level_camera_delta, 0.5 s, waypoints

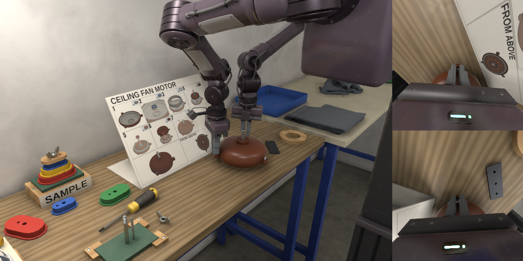R 194 524 1134, 0 100 0, 97 0 -26, 8. L 71 524 1005, 1 100 0, -26 0 96, 7. Base. Camera 577, 0 41 91, 100 -1 0

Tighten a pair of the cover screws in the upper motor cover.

R502500499500544500515 L499500503500545501515 B500500500
